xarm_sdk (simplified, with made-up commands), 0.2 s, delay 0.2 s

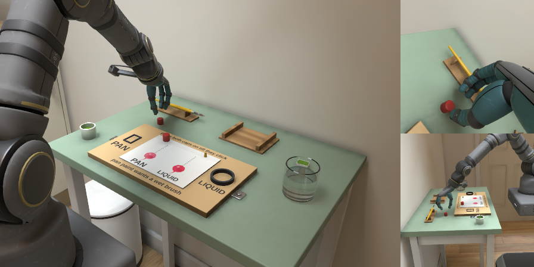R 567 219 850, 0 0 -100, 98 20 0, 27, tips 12 20 104, 20 59 105, 6 60 105. Base. Camera -77 -404 1248, 71 53 -47, 60 -80 1
arm.set_servo_cartesian([567.1, 219.1, 849.6, 179.8, -0.3, 101.3])
arm.set_gripper_position(288)
arm.move_thumb(12.1, 19.6, 104.2)
arm.move_index(20.4, 59.2, 105.0)
arm.move_middle(5.8, 59.7, 105.4)
base.move(0.0, 0.0, 0.0)

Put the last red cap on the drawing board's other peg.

arm.set_servo_cartesian([567.5, 218.4, 825.2, 180.1, 0.2, 101.3])
arm.set_gripper_position(313)
arm.move_thumb(12.2, 18.6, 104.2)
arm.move_index(20.4, 60.0, 105.0)
arm.move_middle(5.7, 60.5, 105.4)
base.move(0.0, -0.2, 0.0)
